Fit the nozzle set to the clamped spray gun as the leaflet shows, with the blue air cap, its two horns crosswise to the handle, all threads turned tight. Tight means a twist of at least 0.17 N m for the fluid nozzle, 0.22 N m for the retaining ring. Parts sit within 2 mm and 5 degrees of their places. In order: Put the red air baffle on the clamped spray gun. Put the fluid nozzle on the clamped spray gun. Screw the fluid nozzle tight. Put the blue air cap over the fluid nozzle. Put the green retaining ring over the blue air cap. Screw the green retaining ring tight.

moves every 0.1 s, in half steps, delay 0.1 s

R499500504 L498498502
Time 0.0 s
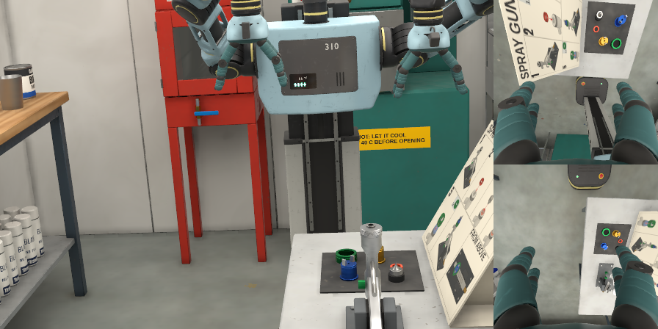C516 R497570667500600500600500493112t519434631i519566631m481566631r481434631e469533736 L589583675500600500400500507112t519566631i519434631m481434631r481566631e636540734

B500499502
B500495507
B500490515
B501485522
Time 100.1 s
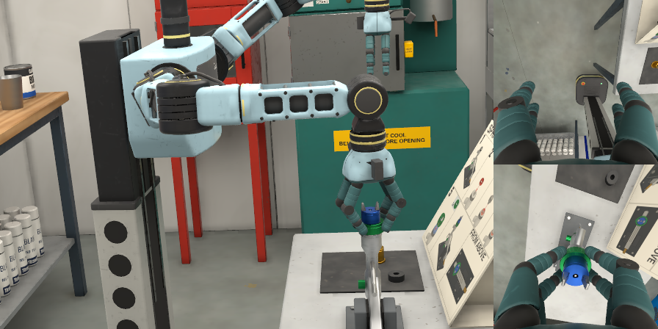C516 R545621583500600500599500516024t519480630i519520630m481520630r481479630e468566594 L576583754500600500483500402112t519566631i519434631m481434631r481566631e522540807

hold
Rt499510497i501483494m501483494r501517494
Rt500504499i500494498m500494498r500506498
Rt500499500i500501500m500501500r500499500
Rt500497500i500503500m500503500r500497500
Rt500495500i500505500m500505500r500495500
Rt499493500i500506500m500507500r500494500
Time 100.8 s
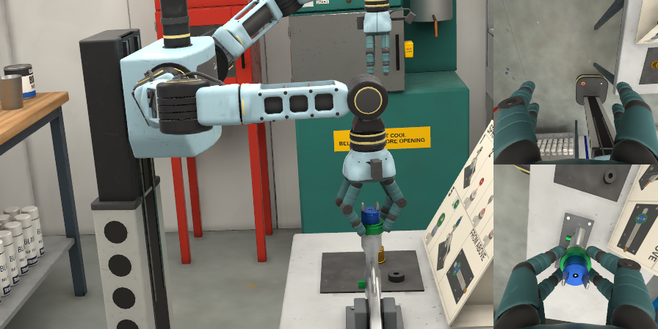C516 R545620583500600500599500515031t519477630i519524631m481523630r481476631e468566594 L576583754500600500483500402112t519566631i519434631m481434631r481566631e522540807

R498498502t499493500i500507500m500507500r500494500
Rt499496501i500504501m500504501
R498498502500492500500t500499501r500498501
R498498502500450500500e505490503
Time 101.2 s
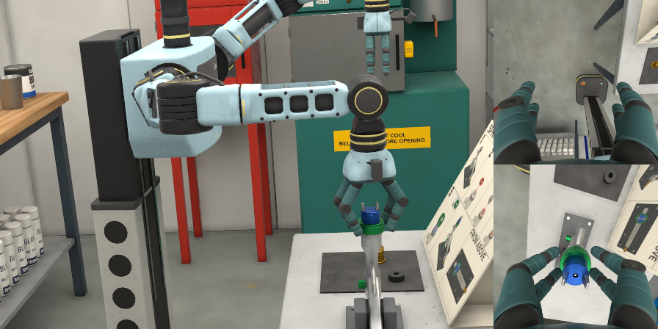C516 R545620583500600500599500516043t518470631i519530631m481529631r481471631e468566594 L576583754500600500483500402112t519566631i519434631m481434631r481566631e521540807

R498498502500402500500i500499500
R498496502500364500500
R498498502500348500500
R498498502500342500500
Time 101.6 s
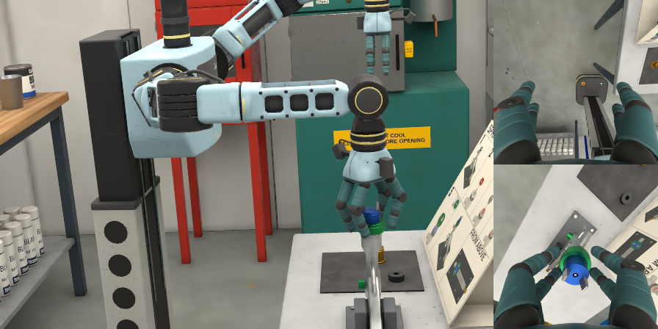C516 R545620583500600500571500571042t519471631i519529631m481529631r481470632e469565594 L576583754500600500483500402112t519566631i519434631m481434631r481566631e521540807

R496498503500340500500
R496498503500340500500
R496498501500340500500e504498501
R498498500500340500500
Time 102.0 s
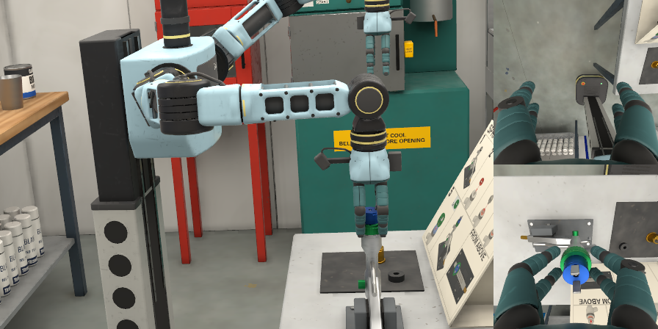C516 R545620583500600501478499598042t519471631i519529631m481529631r481470632e469566594 L576583754500600500483500402112t519566631i519434631m481434631r481566631e521540807

R498498502500340498500
R498500502500340498500
R498500502500340498500
R498498502500340500500
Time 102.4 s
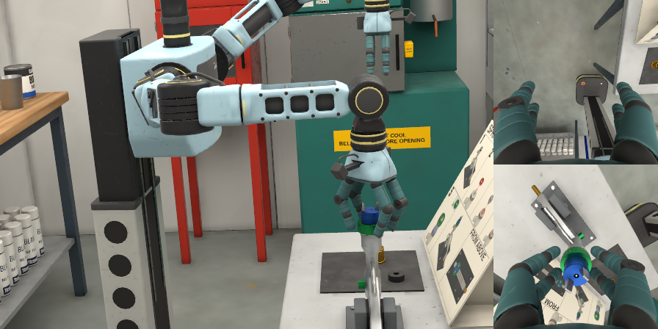C516 R545620583500600500415500553042t519471631i519529631m481529631r481470632e469566594 L576583754500600500483500402112t519566631i519434631m481434631r481566631e522540807

R498498502500340500500e507496503
R498498502500340500500
R498496502500340498500
R498496502500340498500
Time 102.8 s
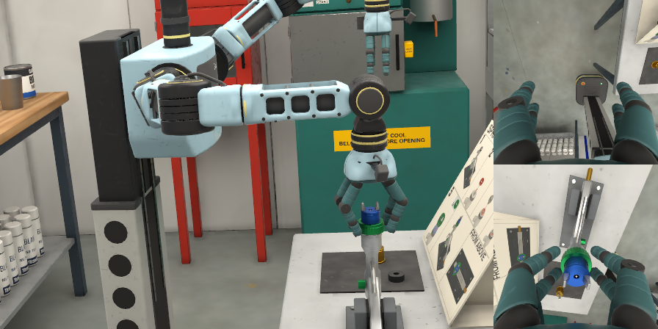C516 R545620583499600500406499467042t519471631i519529631m481529631r481470632e469566594 L576583754500600500483500402112t519566631i519434631m481434631r481566631e521540807

R496498501500342498500
R496498501500342500500
R496500501500340500500e504496501
R498498502500340500500
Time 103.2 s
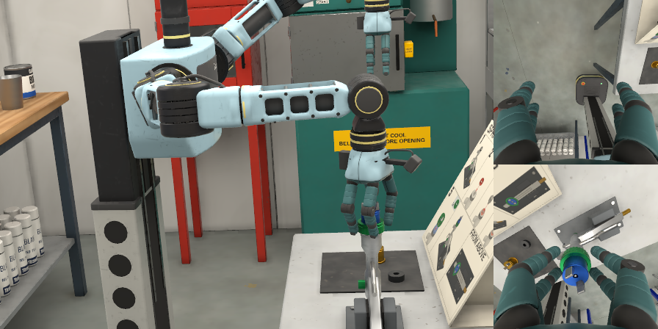C516 R545620583500600500466500406042t519471631i519529631m481529631r481470632e469567594 L575583754500600500483500402112t519566631i519434631m481434631r481566631e521540807

R498498502500348500500t500505500i500495500m500495500r500506500
R498498502500390500500
R498498502500438500500t500505500i500495500m500495500r500506500
Rt500505500i500495500m500495500r500506500
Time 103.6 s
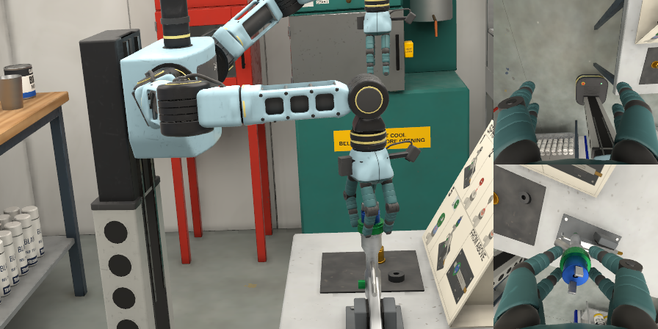C516 R545620583500600500535500406032t519476631i519524631m481524631r481476632e469567594 L576583754500600500483500402112t519566631i519434631m481434631r481566631e521540807

Rt500505500i500495500m500495500r500505500
Rt500509497i500487496m500487496r500515495
Rt500515494i500477490m500476490r500525489
Rt500516493i500476489m500474489r500526488
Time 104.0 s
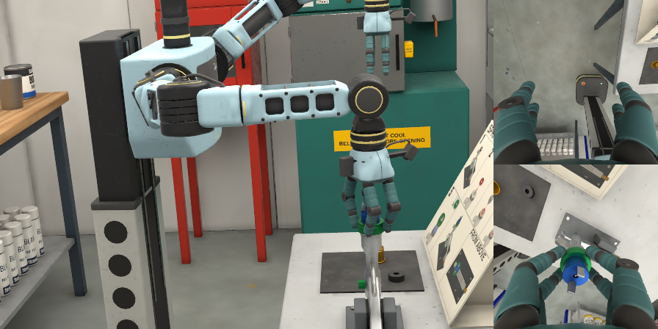C516 R545621583500600500536500407025t519479630i519521631m481522631r481479631e469567594 L576583754500600500483500402112t519566631i519434631m481434631r481566631e521540807

R498498500500508498500t500512495i500480492m500478491r500522491
R498496500500550498500t499510497i500482494m500481493r500520492
R498496500500598500500i500483494
R498498500500636500500
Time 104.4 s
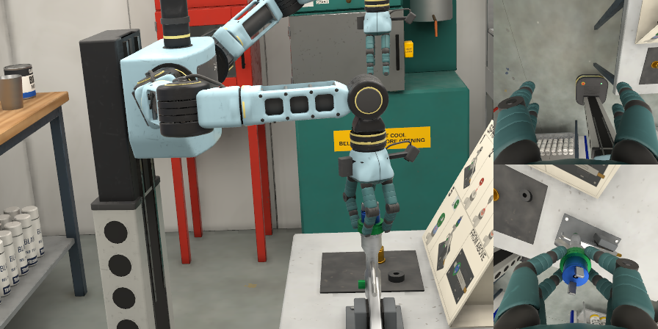C516 R545621583500600500505500400024t519480630i519520630m481521631r481479631e468567594 L576583754500600500483500402112t519566631i519434631m481434631r481566631e521540807

R498498502500652500500t499512496i500481493m500479492r500522491
R498498502500658500500e500496502
R498498502500660500500
R498496502500660500500
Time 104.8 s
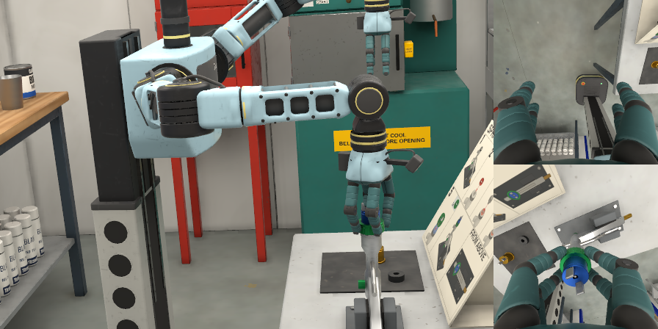C516 R545621583500600500435500424024t519480630i519520630m481521631r481479631e469567594 L575583754500600500483500402112t519566631i519434631m481434631r481566631e521540807

R498498502498660500500
R498498502498660500500e502496502
R498498502498660500500t499511496i500482493m500480492r500521492
R498496502500660500500
